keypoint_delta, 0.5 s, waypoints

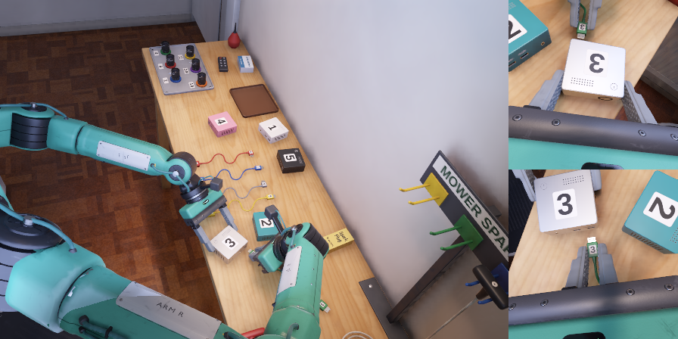R 119 940 535, -41 85 34, 65 1 76, 13. L 29 944 581, 55 66 -50, -67 -1 -75, 74. Camera 967, 9 75 65, 99 -12 0

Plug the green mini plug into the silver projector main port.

R493502507508501510491500490 L500500500510500511490500489
